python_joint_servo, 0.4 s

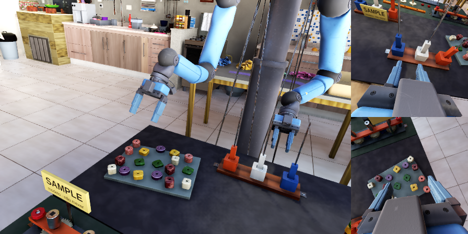R joints 0 17 99 0 -81 0, 650 -212 190, 58 0 -82, 0 -100 0, 94. L joints -18 -39 123 -39 -38 50, 368 216 100, 82 14 -56, 18 -98 1, 40. Torso joints 698. Base. Camera 1188 289 536, -75 -50 -43, -58 81 6
right.servo_j([0.000, 0.293, 1.729, 0.002, -1.407, 0.002])
right.gripper.move(0.094)
left.servo_j([-0.312, -0.684, 2.144, -0.683, -0.660, 0.870])
left.gripper.move(0.040)
torso.move(0.698)
base.move(0.000, 0.000, 0.000)

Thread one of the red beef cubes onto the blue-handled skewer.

right.servo_j([0.001, 0.292, 1.730, 0.004, -1.407, 0.001])
left.servo_j([-0.316, -0.684, 2.145, -0.687, -0.663, 0.876])
base.move(0.011, -0.060, -0.013)
